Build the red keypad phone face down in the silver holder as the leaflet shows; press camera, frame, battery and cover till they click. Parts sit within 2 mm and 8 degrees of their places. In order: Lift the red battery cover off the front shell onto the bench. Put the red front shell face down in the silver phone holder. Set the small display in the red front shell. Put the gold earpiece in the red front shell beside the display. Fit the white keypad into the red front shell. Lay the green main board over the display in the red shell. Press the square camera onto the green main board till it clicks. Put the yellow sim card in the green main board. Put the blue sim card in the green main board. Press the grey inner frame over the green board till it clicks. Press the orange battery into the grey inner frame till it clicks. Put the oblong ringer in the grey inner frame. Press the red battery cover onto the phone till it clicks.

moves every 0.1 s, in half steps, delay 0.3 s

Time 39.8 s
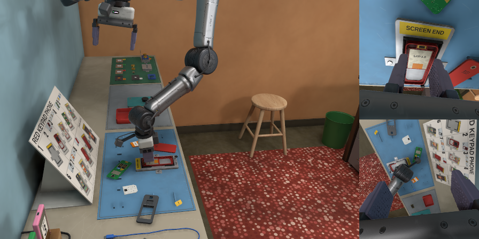C528 R447564482488598485401487496094e400531550 L468680510511599509487493599036e517596554

B546538476
B546539476
B543539477
B538536479
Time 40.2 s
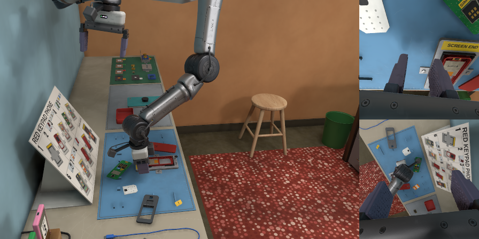C528 R443563463487598485401487501094e399531536 L465680490512599508493493600036e516596534

B531529483
B522521488
B511511493
hold
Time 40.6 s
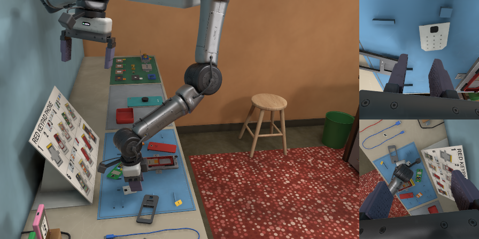C528 R437563441486598486401487508094e398531517 L461680466512599507499493600036e515596506

hold
hold
hold
hold
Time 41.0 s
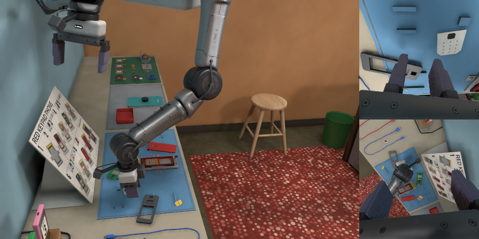C528 R435563437486598487401487510094e398531510 L460680461512599507501493600036e515596497

hold
L500488502500500500521
L498476506496496502500
L490476521485486513500
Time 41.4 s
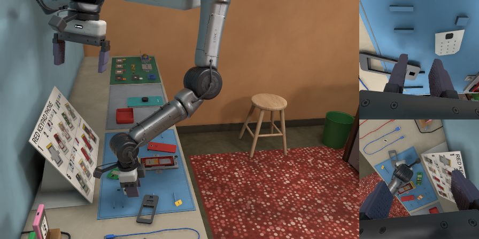C528 R436563437486598486401487510094e398531511 L460680462512599507501493600036e515596497

L483482539476476520500
L478498550481466509500
L472510550493462493500
L473516536499470488500
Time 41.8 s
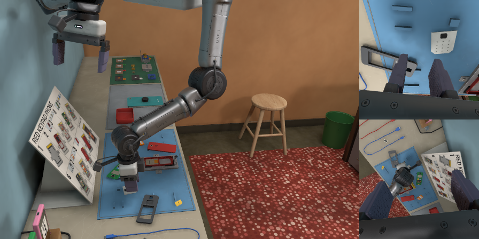C528 R436563437486598486401487510094e398531511 L458676464506600500495500600036e519597501

L488518523499484488500
L499512510501494492500
L500504502500498498500
hold
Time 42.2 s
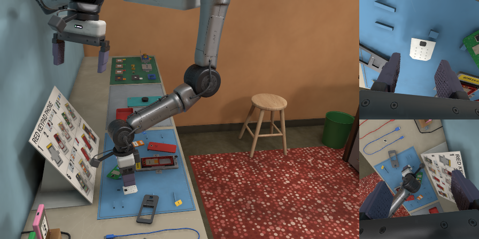C528 R435563437486598487401487510094e398531511 L453678474510599496472507596057e516599510

hold
hold
hold
L500500502
